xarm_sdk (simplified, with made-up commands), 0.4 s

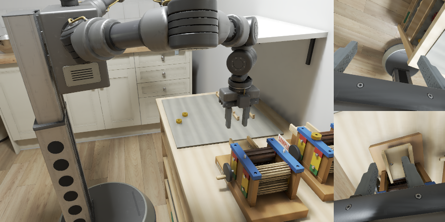R 488 -454 158, 1 0 -100, 98 -19 1, 44. L 551 310 220, 0 0 -100, 0 -100 0, 110. Base. Camera 68 -1049 575, 27 85 -46, 95 -32 -5
right.set_servo_cartesian([487.5, -454.1, 157.7, 179.6, -0.3, 79.3])
right.set_gripper_position(339)
left.set_servo_cartesian([551.3, 310.0, 220.3, -180.0, 0.0, 0.0])
left.set_gripper_position(850)
base.move(0.0, 0.0, 0.0)

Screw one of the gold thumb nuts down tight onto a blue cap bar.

right.set_servo_cartesian([460.1, -349.0, 128.7, 180.0, 0.2, 74.8])
right.set_gripper_position(314)
left.set_servo_cartesian([551.6, 310.3, 220.1, -180.0, 0.0, 0.0])
